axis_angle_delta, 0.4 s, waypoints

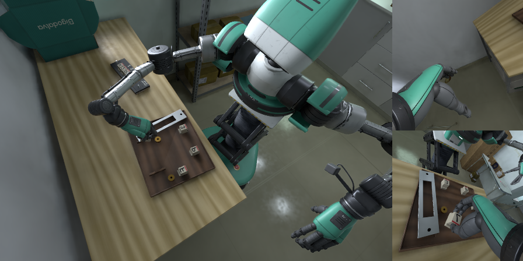R 555 -203 101, 1 0 -100, -72 70 0, 26, tips 15 27 124, 24 67 125, 7 68 125, -10 41 57, -21 41 52. L 383 417 175, 0 -1 -100, -100 1 0, 96, tips 15 12 123, 21 -106 124, 4 -106 125, -13 -107 122, -28 -104 102. Base. Camera 697 163 786, -40 -30 -86, -72 69 9

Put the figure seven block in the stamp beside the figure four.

right position: -3.6 -7.4 1.5; rotation: 0.02 0.03 -1.00 30.0; gripper: 1.1; thumb: 0.2 1.9 -0.6; index: -0.1 -1.0 -0.3; middle: -0.1 -0.9 -0.3; ring: -0.1 0.2 -0.1; little: 0.0 0.1 -0.2
left position: 0.0 -0.1 0.0; rotation: 0.94 -0.30 0.18 0.1
base: 0.0 0.0 0.0
